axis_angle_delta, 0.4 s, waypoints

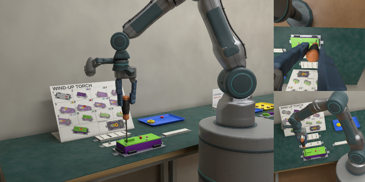R 333 358 1030, 0 0 -100, 40 92 0, 32. Base. Camera -553 1026 1245, 76 -64 -15, -65 -76 -2

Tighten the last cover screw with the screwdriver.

position: -1.2 -1.0 0.0; rotation: 0.00 0.00 1.00 56.9; gripper: 2.2
base: 0.0 0.0 0.0
